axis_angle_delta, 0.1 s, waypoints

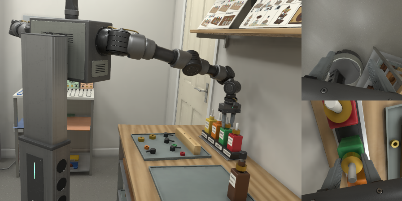R 530 -681 151, 0 0 -100, -70 72 0, 38. L 427 483 234, 0 0 -100, 70 -72 0, 68. Base. Camera -993 -975 598, 87 44 -22, 47 -88 7

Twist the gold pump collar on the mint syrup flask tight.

right position: 0.0 0.1 0.1; rotation: 0.00 0.00 -1.00 30.5; gripper: 3.1
left position: 0.0 0.0 0.0; rotation: -0.80 0.01 0.60 0.2
base: 0.0 0.0 0.0
